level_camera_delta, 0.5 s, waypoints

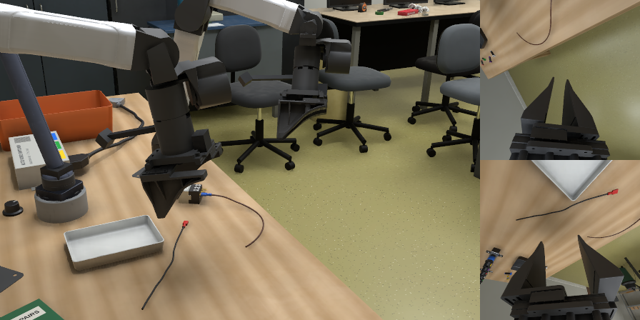R -121 410 797, 18 98 -3, 22 -1 98, 62. L 86 409 1115, -10 86 -50, 17 51 84, 22. Camera 1332, 0 39 92, 100 0 0

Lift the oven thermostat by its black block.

R511502697494487479501 L481489508466485510500
